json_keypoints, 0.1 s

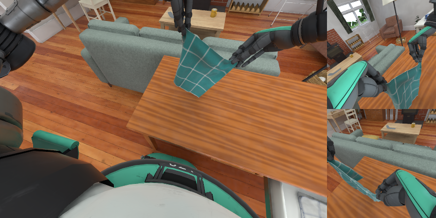R 509 -128 1017, -26 59 -76, 96 11 -24, 0, tips 15 42 125, 23 51 126, 4 49 126, -13 47 121, -27 49 109. L 537 60 1083, -4 -32 -95, -84 53 -14, 0, tips 14 -40 125, 21 -51 126, 4 -51 126, -13 -47 121, -27 -49 110. Base. Head 15 54. Camera 123 19 1276, 46 15 -87, 26 -97 -3
{"right": {"points": [540.6, -198.6, 1109.2, 499.7, -129.0, 1019.9, 519.0, -126.8, 1015.0], "thumb": [15.1, 42.4, 124.7], "index": [22.5, 50.7, 125.6], "middle": [4.4, 49.5, 126.5], "ring": [-12.6, 46.9, 121.4], "little": [-27.4, 49.2, 109.4]}, "left": {"points": [541.0, 98.3, 1196.4, 528.4, 65.7, 1081.2, 545.1, 55.2, 1084.0], "thumb": [13.5, -40.2, 125.4], "index": [21.2, -51.3, 125.9], "middle": [4.2, -50.9, 125.5], "ring": [-12.9, -47.2, 121.4], "little": [-27.1, -49.0, 109.7]}, "base": [0.0, 0.0, 0.000], "head": [0.263, 0.942]}

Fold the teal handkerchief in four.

{"right": {"points": [537.4, -196.2, 1125.4, 504.3, -131.1, 1029.6, 523.9, -128.2, 1027.0], "thumb": [17.0, 62.9, 116.3], "index": [20.3, 40.1, 121.8], "middle": [4.8, 41.7, 122.6], "ring": [-12.6, 47.4, 121.1]}, "left": {"points": [541.0, 104.6, 1189.2, 528.4, 69.1, 1074.9, 545.6, 59.3, 1077.8], "thumb": [16.8, -63.2, 116.7], "index": [19.8, -38.7, 121.1], "middle": [4.7, -45.7, 123.3], "ring": [-12.8, -47.5, 121.3], "little": [-27.0, -49.0, 109.7]}, "base": [0.0, 0.2, 0.000]}
